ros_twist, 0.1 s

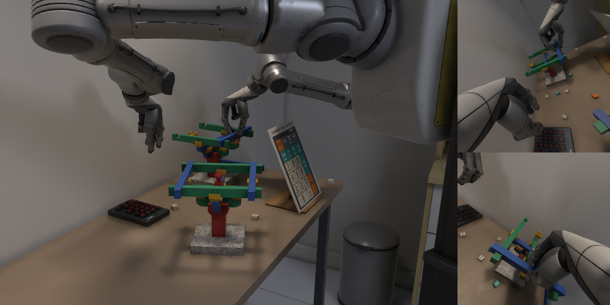R 651 63 959, 1 0 -100, 87 49 1, 9, tips 16 37 135, 25 62 136, 7 63 135, -11 47 60. L 575 356 979, 0 0 -100, -82 57 0, 25, tips 15 -30 134, 25 -71 135, 7 -71 135, -11 -43 71. Base. Camera -464 739 1288, 83 -48 -29, -51 -86 0

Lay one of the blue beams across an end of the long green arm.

right_twist: {linear: {x: -0.004, y: 0.008, z: 0.020}, angular: {x: -0.11, y: 0.05, z: 0.00}}
right_gripper: {position: 0.000}
right_thumb: {thumb_x: 0.000, thumb_y: 0.000, thumb_z: 0.000}
right_index: {index_x: 0.000, index_y: 0.000, index_z: 0.000}
right_middle: {middle_x: 0.000, middle_y: 0.000, middle_z: 0.000}
right_ring: {ring_x: 0.000, ring_y: 0.000, ring_z: 0.000}
left_twist: {linear: {x: 0.000, y: 0.000, z: 0.000}, angular: {x: 0.00, y: 0.00, z: 0.00}}
left_gripper: {position: 0.026}
left_thumb: {thumb_x: 0.000, thumb_y: 0.000, thumb_z: 0.000}
left_index: {index_x: 0.000, index_y: 0.000, index_z: 0.000}
left_middle: {middle_x: 0.000, middle_y: 0.000, middle_z: 0.000}
left_ring: {ring_x: 0.000, ring_y: 0.000, ring_z: 0.000}
cmd_vel: {linear: {x: 0.000, y: 0.000}, angular: {z: 0.00}}
